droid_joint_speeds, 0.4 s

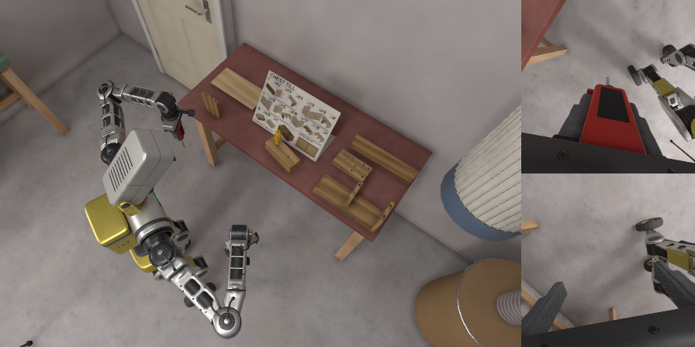R joints 94 79 -98 136 88 -86 -30, 294 -281 202, -1 1 -100, -100 6 1, 110. L joints 99 76 -79 131 105 -104 14, 306 283 312, 0 0 -100, -68 -73 0, 42. Torso joints 476. Base. Camera 203 -611 1580, 21 38 -90, 85 -52 -2

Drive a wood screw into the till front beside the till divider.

[0.00, 0.00, 0.00, 0.00, 0.00, 0.00, 0.00, 0.00, 0.00, 0.00, 0.01, 0.01, 0.01, 0.00, 0.01, 0.71, 0.000, 0.075, -0.002, -0.121]
